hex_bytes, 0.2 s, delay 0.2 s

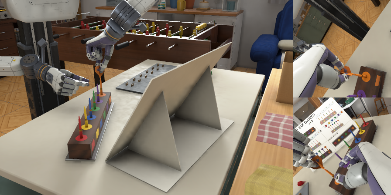R -220 343 935, 94 28 19, 19 0 -98, 7, tips 15 31 124, 15 63 126, 7 43 74, -10 40 66, -22 39 59. L -168 294 947, -20 97 -11, 71 7 -70, 0, tips 16 -37 124, 17 -53 125, 6 -45 62, -10 -43 56, -22 -42 50. Base. Camera 448, 0 40 92, 100 0 0

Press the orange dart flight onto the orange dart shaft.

800800800800800800EB48008008008008008008008008008008008008008008008077F682B800800800FFF800800800800800800800800800800800800800800800800800800
